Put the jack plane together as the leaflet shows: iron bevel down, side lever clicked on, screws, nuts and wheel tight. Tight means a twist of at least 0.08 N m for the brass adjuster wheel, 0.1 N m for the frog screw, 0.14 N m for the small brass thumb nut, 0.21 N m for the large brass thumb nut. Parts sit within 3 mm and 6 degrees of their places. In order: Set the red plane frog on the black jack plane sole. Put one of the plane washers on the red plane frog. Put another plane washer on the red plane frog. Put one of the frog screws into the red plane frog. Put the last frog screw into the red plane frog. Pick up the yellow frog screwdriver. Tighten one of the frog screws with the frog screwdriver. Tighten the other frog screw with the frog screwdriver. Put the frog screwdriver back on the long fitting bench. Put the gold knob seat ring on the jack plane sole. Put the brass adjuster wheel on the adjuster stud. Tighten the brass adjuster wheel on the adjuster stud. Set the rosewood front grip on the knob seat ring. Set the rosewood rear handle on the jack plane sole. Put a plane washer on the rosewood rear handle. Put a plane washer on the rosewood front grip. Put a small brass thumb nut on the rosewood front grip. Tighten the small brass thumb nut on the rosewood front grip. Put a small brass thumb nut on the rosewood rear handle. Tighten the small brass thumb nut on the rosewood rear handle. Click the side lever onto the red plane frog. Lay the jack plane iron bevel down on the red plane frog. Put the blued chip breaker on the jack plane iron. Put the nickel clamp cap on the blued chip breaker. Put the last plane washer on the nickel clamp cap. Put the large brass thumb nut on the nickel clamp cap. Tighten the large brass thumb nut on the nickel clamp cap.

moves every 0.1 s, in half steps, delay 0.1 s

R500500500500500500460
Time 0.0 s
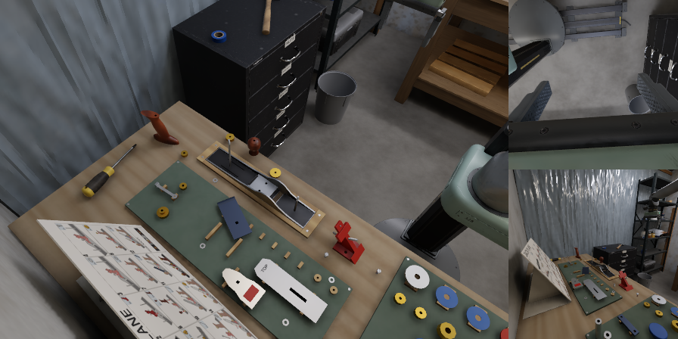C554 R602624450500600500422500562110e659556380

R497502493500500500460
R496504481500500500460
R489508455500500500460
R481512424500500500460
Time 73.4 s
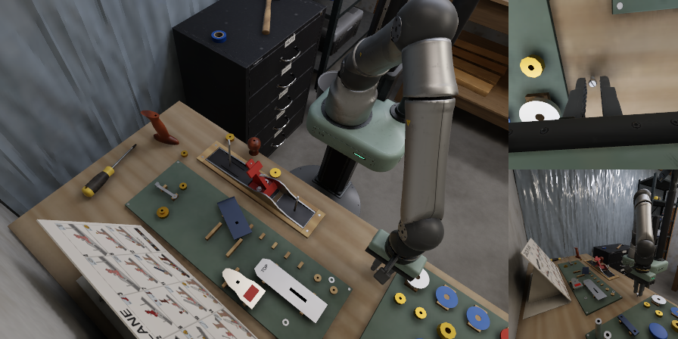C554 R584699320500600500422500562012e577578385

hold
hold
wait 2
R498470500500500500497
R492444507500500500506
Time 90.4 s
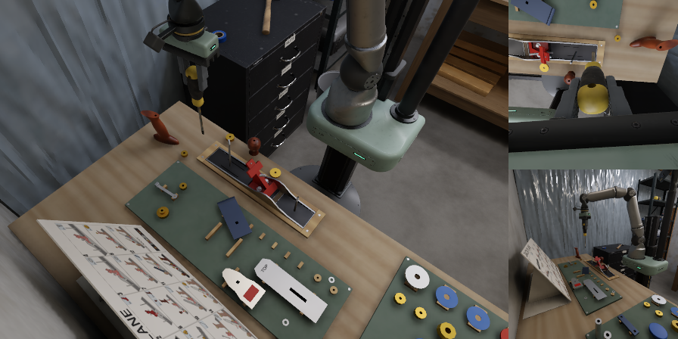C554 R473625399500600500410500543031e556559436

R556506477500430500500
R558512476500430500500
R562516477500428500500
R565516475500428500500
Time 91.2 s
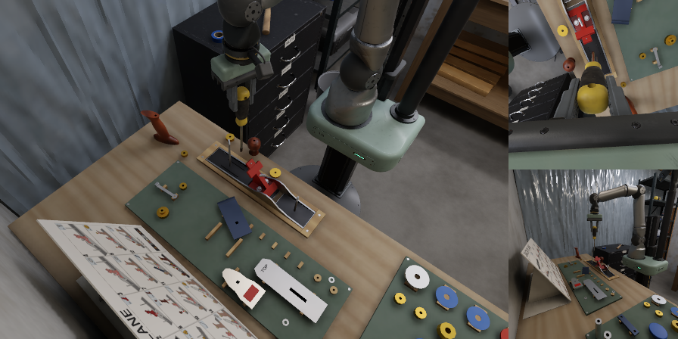C554 R500631388500600500422500438031e572555441

R556522477500430500500
R549528480500434500500
R538552486500456500500
R529572490500482500500
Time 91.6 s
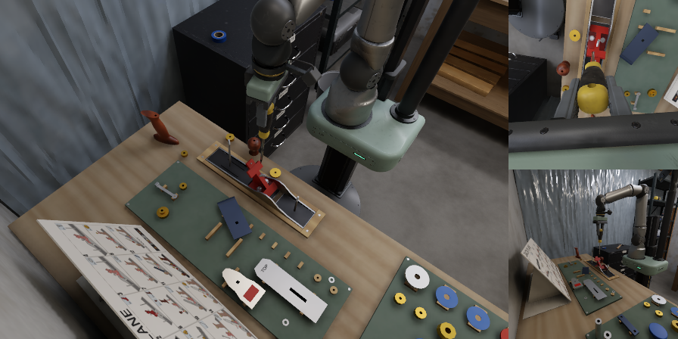C554 R513636383499600500465500406031e578555443

R514574493500496498500
R504562499
R500534500
R500508500
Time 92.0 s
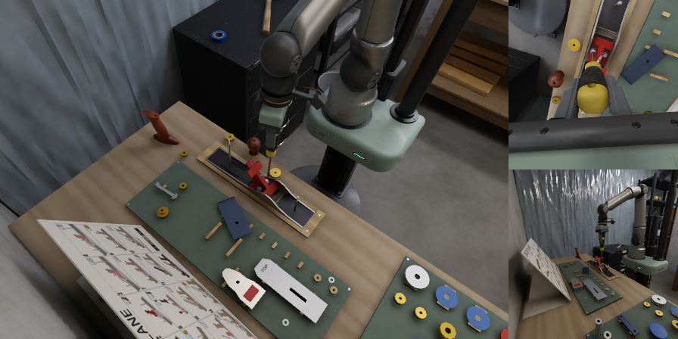C554 R517652382500600500473500404031e574555440

hold
hold
R500502500
R500506500
R500506500500498500500
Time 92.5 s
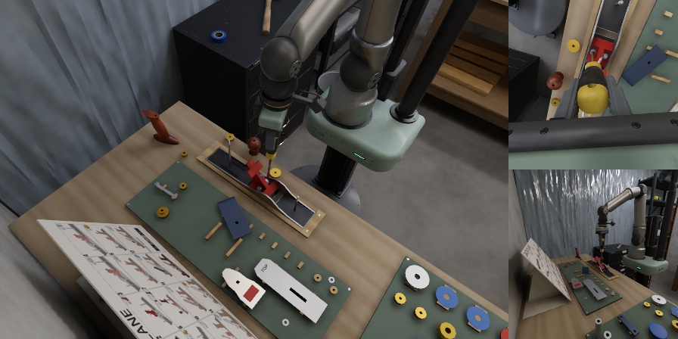C554 R517653382500600500473500404031e574555440

R498506500
R496504501
R492504500
R491504502
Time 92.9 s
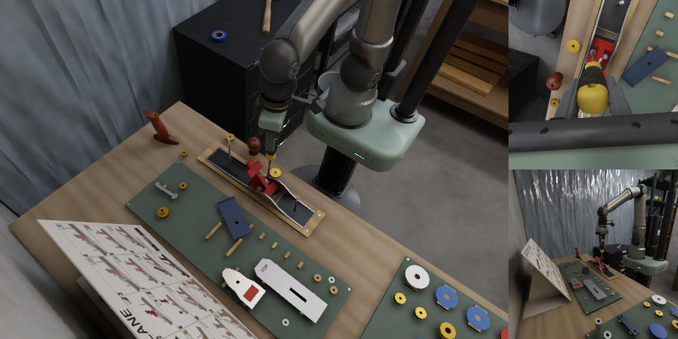C554 R517654382501600500474500403031e573555440

R491504502
R491502502
R491504502
R498504500
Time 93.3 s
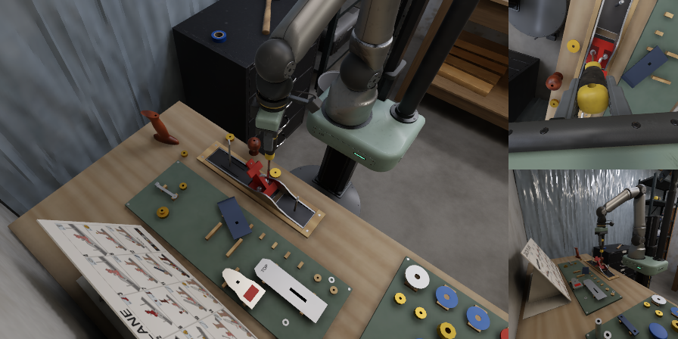C554 R516654382502600500474500403031e572555439

R506504499
R506502499
hold
hold
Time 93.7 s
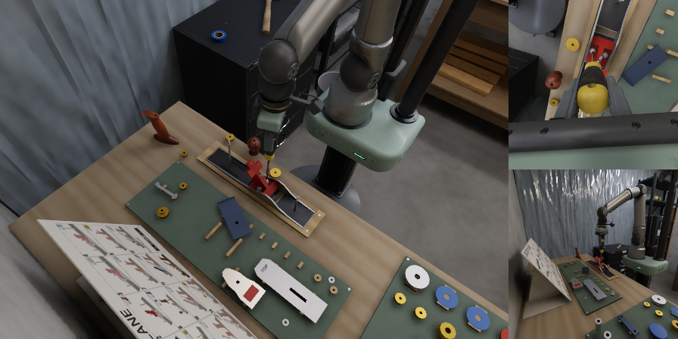C554 R516654382500600500474500404031e573555440

R500502500498544500500
R498502500498590500500
R498502498500604500500
R498502498500604500500
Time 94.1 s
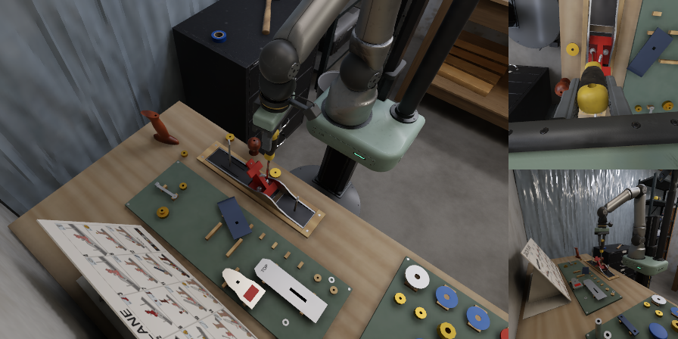C554 R516654382500600500443500418031e573555440

R498500500498604500500
R498500500498604500500
R498502500498604500500
R498502500498604500500
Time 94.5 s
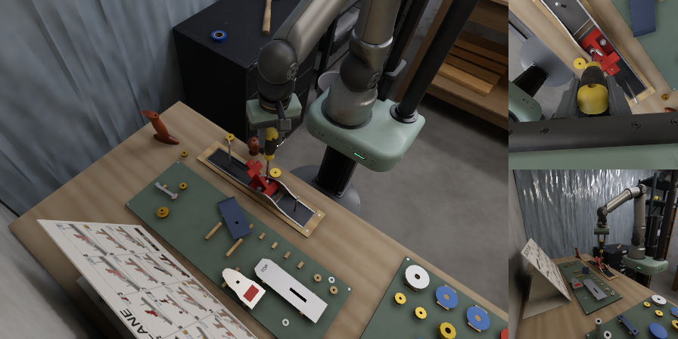C554 R516654382500600500401500484031e573555439

R498502500498604500500
R500502500500604500500
R500502500500604502500
R500500502498604502500
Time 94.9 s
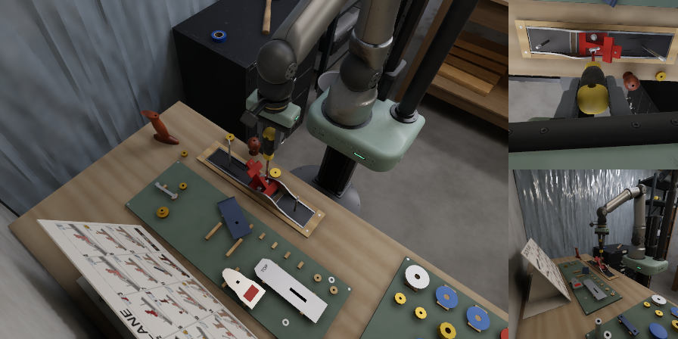C554 R515654382500600500420500560031e573555439

R498500502498604500500
R498502500500604500500
R500502500500602502500
R502502500500602502500
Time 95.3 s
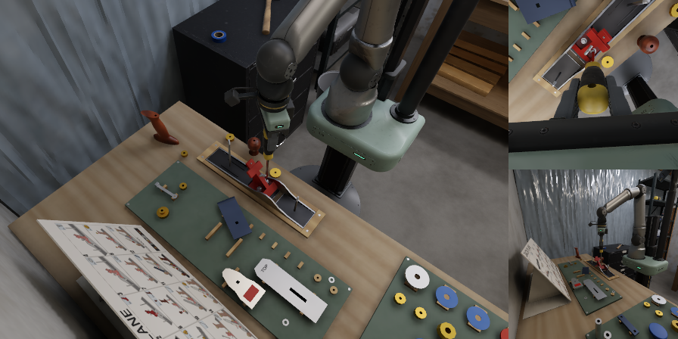C554 R515654382501600500488500599031e573555439

R500502500500604502500
R500500500500596500500
R500494502498554502500
R500490500500502502500
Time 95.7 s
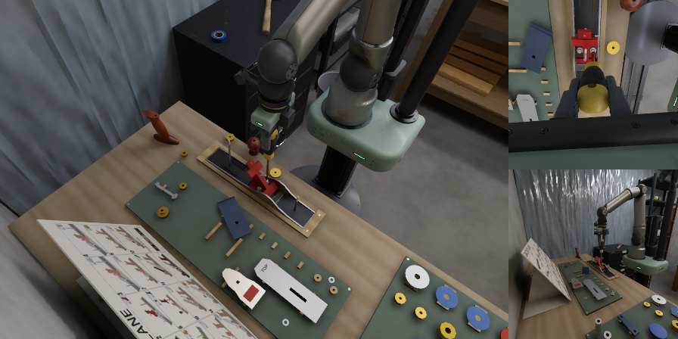C554 R516654382500600500560500580031e573555439

R498492500500452500500
R498498498500414500500
R500500500500398500500
R500500500502396500500
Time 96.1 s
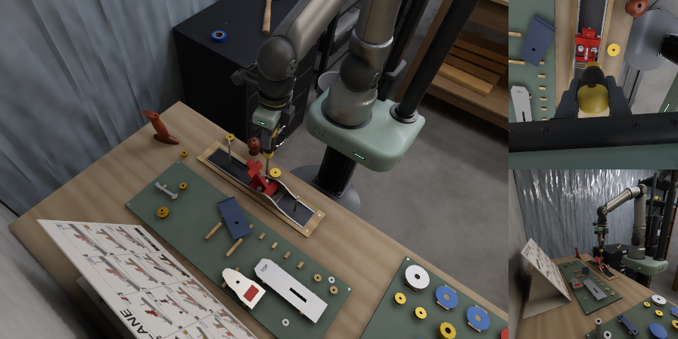C554 R515653382500600499534501594031e574555440

R498500500502398500500
R498500498500398500500
R500500498500396500500
R500500498500396500500
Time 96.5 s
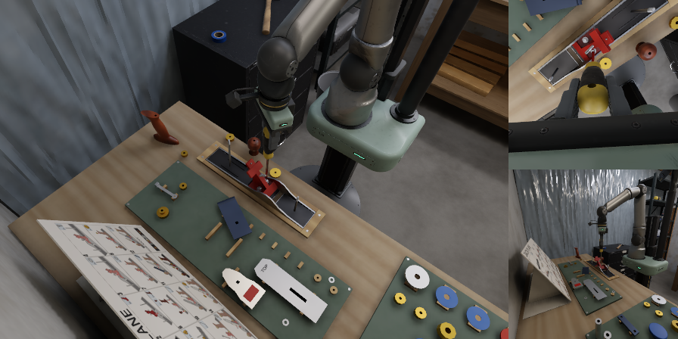C554 R515653382500600500457500590031e573555440

R500500498500398500500
R500500498500396502500
R500500498500396502500
R502500498500398500500
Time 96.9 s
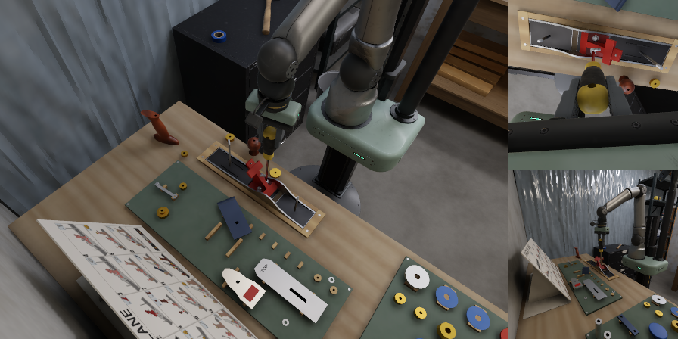C554 R515653382500600500405500531031e573555439

R502500498500396500500
R502500498500396500500
R502500500500396500500
R502502500500404502500
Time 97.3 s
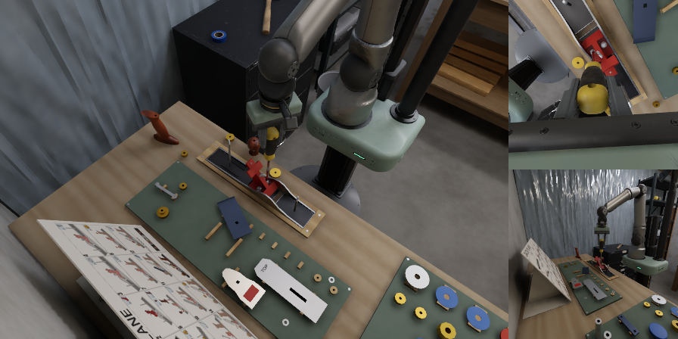C554 R516653381500600499411500453031e573555439

R502504500500442502500
R502504500500480500500
R497504503
R495504505
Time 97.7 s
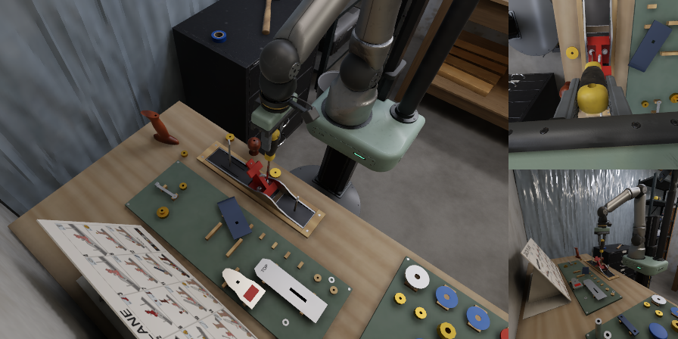C554 R516654381500600499442499419031e574555440

R495504505
R495504505
R495504505
R495504505
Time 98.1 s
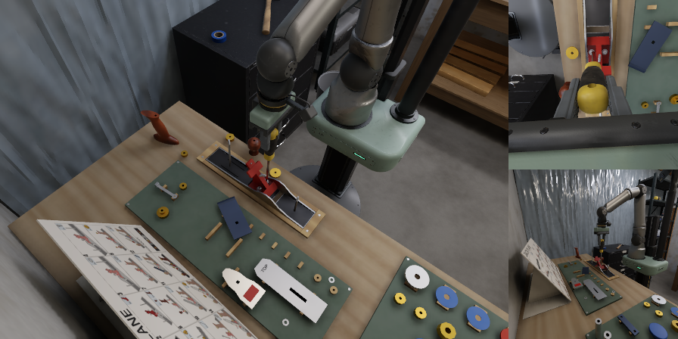C554 R515654382501600498442499418031e573555440

R500504502
R502506498
R502506498
hold
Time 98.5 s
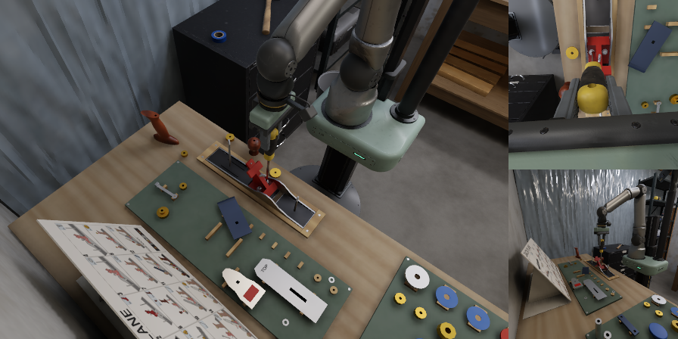C554 R516654382501600498442499419031e573555440

hold
R497504505
R494504507
R492502507
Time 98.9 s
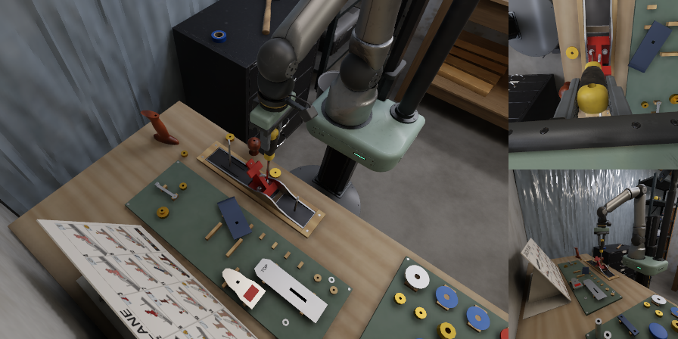C554 R516654382501600498442499418031e573555440

R492502507
hold
hold
R502504500
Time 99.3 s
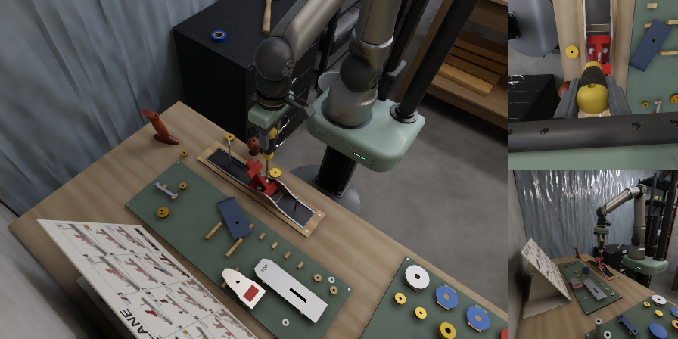C554 R515654382501600498442499418031e573555440

R507506497
R507506497
R503504497502500500500
hold
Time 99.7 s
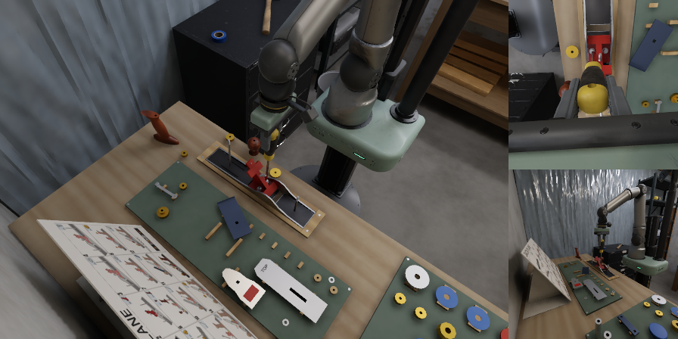C554 R516654382499600499442499419031e573555440

R500502500
R500502500500508500500
R500502502500546500500
R500502502498586500500
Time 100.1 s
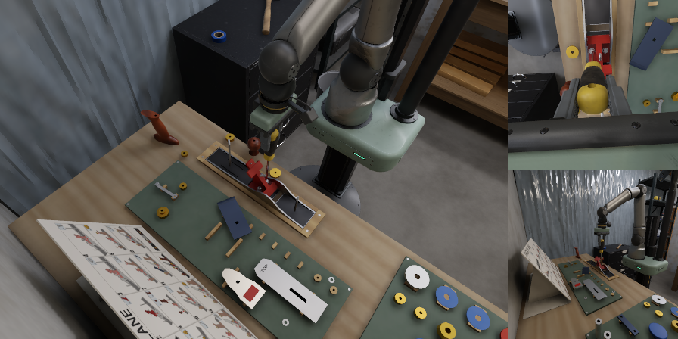C554 R516654382499600500436499423031e573555439

R500500502498604498500
R500500500500608498500
R500500498500606498500
R500502500498604500500
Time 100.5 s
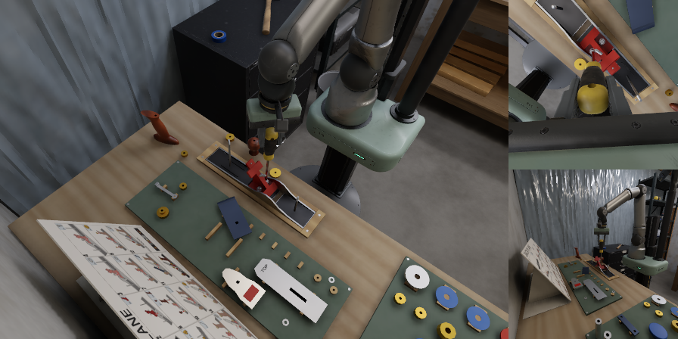C554 R516654382499600500400499491031e573555439

R500502500498606500500
R500500500498606500500
R500500498498606500500
R500500500498606500500
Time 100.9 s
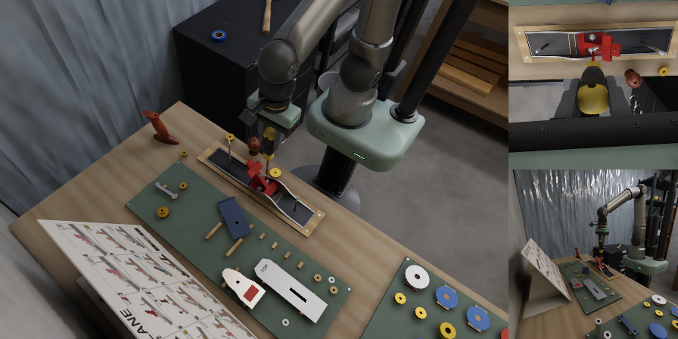C554 R516654382499600500425499566031e573555439

R498500500498606500500
R498500500498604500500
R500500498498604502500
R500500498498606502500
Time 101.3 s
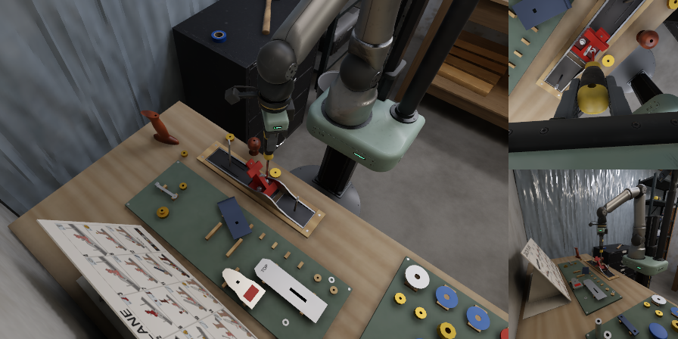C554 R516654382500600501496499600031e573555439

R500500500498606502500
R498500500498596502500
R498494500498554502500
R498490500498504502500
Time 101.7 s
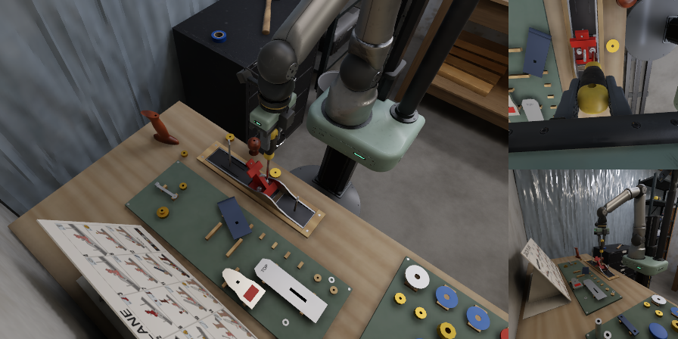C554 R516654382501600500564499577031e573555439

R500492500500452502500
R500498500500414502500
R500500498500398500500
R500500500502396500500
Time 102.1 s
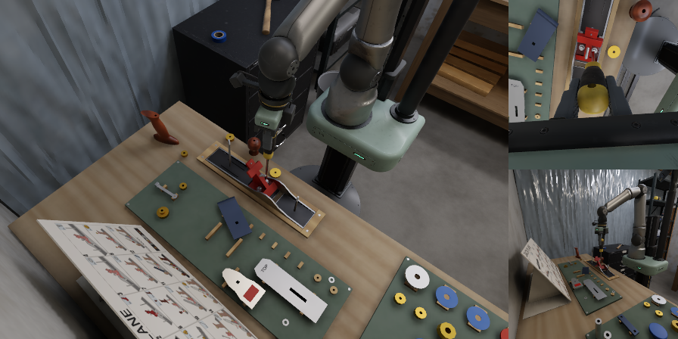C554 R515653382499600499525501597031e574555440

R500502500502396500500
R500500500500396500500
R500500500500396500500
R500500500502396500500
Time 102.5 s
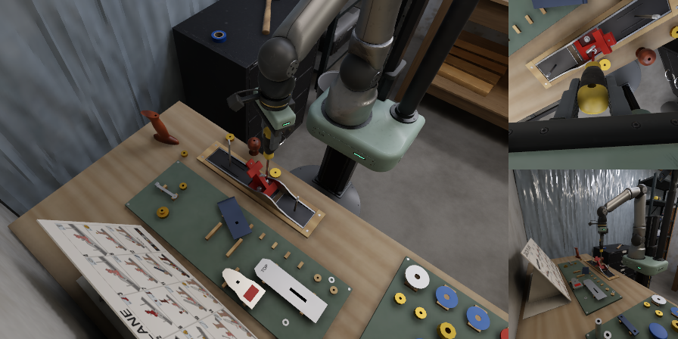C554 R516653382500600499448501585031e574555440

R500500498502396500500
R500500498500396500500
R500500498500398500500
R500500498500398500500
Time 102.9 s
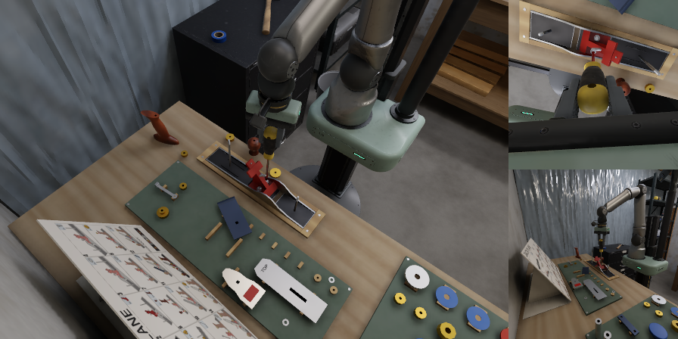C554 R516653382500600500402500521031e573555439

R502500498500396502500
R502500498500396502500
R502500498500396500500
R502502500500404500500
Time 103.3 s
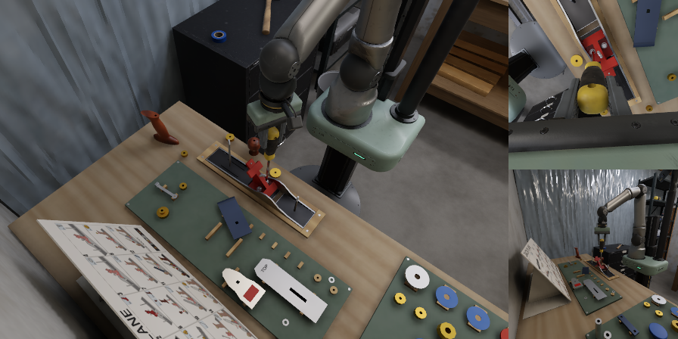C554 R516653381499600500417499445031e574555440

R502504502500442500500
R500504502500480500500
R498504502
R495504503
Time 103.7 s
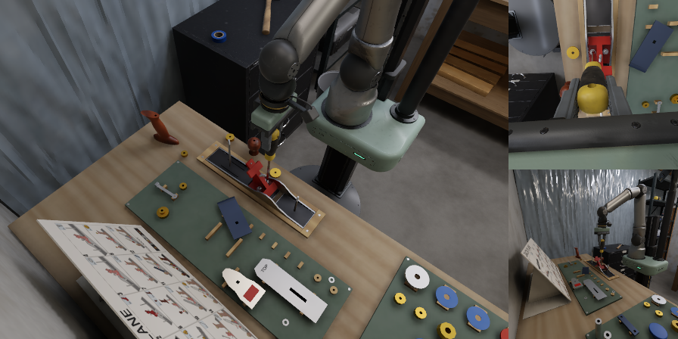C554 R516654382500600499442500418031e573555439

R493504505
R492502507
R492502507
hold
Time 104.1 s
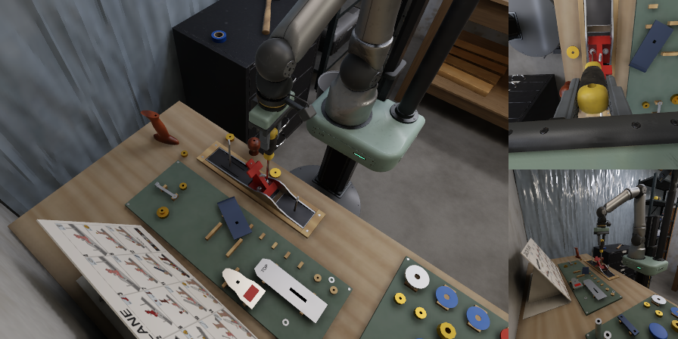C554 R515654382501600499442500419031e573555439

R500504500
R505506497
R505506497
hold
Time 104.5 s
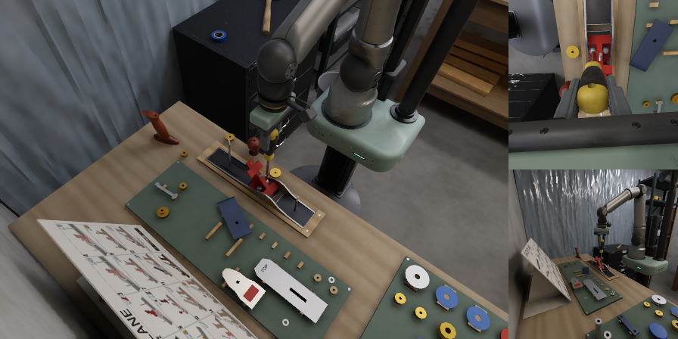C554 R516654382500600500442500419031e573555439

hold
R500502500500546500500
R500500500500590500500
R500500500500604500500
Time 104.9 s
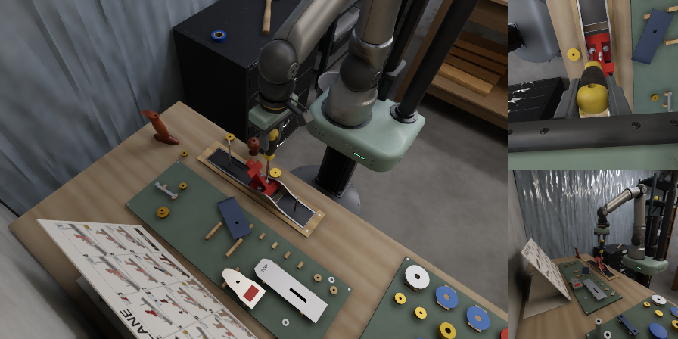C554 R516654382500600500424499435031e573555439

R500500498500606500500
R500500500500606500500
R498500500498606500500
R498500500498606500500
